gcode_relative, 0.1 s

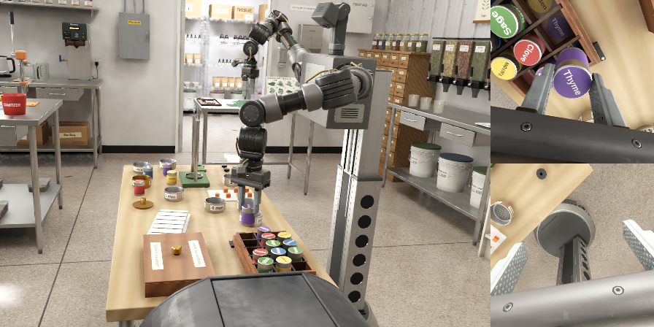R 319 -380 383, 0 0 -100, -48 -88 0, 110. L 492 515 144, 0 -1 -100, 72 -69 0, 40. Base. Camera 782 1747 625, -21 -94 -26, -98 20 6

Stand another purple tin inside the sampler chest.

T2 G91 G1 X-1.5 Y9.0 Z-5.1 A0.0 B0.0 C0.0 S32.7
